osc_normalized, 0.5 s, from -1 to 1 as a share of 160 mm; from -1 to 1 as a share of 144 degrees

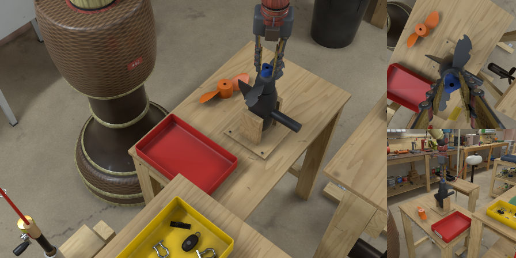R 635 148 297, 0 0 -100, 77 63 0, 30. Camera 1144 -529 1162, -46 37 -81, 67 74 -4

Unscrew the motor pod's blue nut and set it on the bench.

[0.004, -0.002, 0.002, 0.001, 0.000, 0.418, 1.00]
